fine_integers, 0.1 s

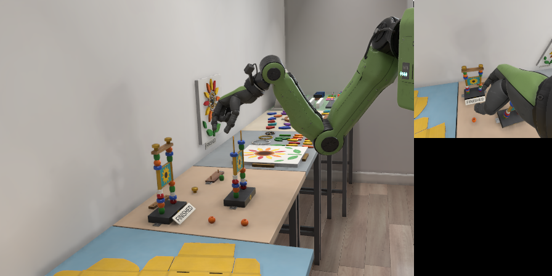R 555 -260 293, 42 27 -86, 54 -84 0, 23, tips 15 20 125, 15 73 125, 6 43 74, -10 40 66. Base. Camera 724 994 554, -10 -97 -22, -99 11 -6
55491,-25981,29345,-27830,-8234,-7534,2296,1547,2032,12466,1543,7342,12526,638,4315,7410,-986,4007,6564,0,0,0

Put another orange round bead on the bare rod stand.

54150,-25235,24873,-27502,-8602,-7859,2698,1551,1810,12465,1540,7633,12524,633,4309,7368,-989,4022,6497,5,0,-1
